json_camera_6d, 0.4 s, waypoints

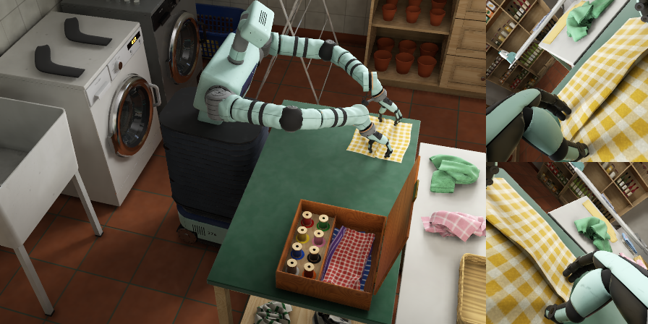R 539 -38 2215, 6 71 70, 93 22 -30, 48, tips 13 9 105, 18 70 105, 3 70 105. L 612 -171 2347, 6 72 69, -93 -21 29, 48, tips 12 -10 104, 18 -71 105, 3 -70 105. Base. Camera 1550, -5 -72 -69
{"right": {"position": [0.539, -0.038, 2.215], "rotation": [0.364, -0.665, 0.652, 0.930, 0.216, -0.298], "gripper": 0.048, "thumb": [0.013, 0.009, 0.105], "index": [0.018, 0.070, 0.105], "middle": [0.003, 0.070, 0.105]}, "left": {"position": [0.612, -0.171, 2.347], "rotation": [-0.353, 0.664, -0.660, -0.934, -0.206, 0.292], "gripper": 0.048, "thumb": [0.012, -0.010, 0.104], "index": [0.018, -0.071, 0.105], "middle": [0.003, -0.070, 0.105]}, "base": [0.000, 0.000, 0.000]}

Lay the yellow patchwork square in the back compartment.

{"right": {"position": [0.533, -0.038, 2.218], "rotation": [0.364, -0.665, 0.652, 0.930, 0.217, -0.297], "gripper": 0.081, "thumb": [0.013, -0.008, 0.103], "index": [0.018, 0.081, 0.105], "middle": [0.003, 0.090, 0.104]}, "left": {"position": [0.606, -0.171, 2.351], "rotation": [-0.353, 0.663, -0.660, -0.934, -0.208, 0.291], "gripper": 0.081, "thumb": [0.014, 0.013, 0.102], "index": [0.018, -0.083, 0.105], "middle": [0.004, -0.091, 0.104]}, "base": [0.000, 0.000, 0.000]}
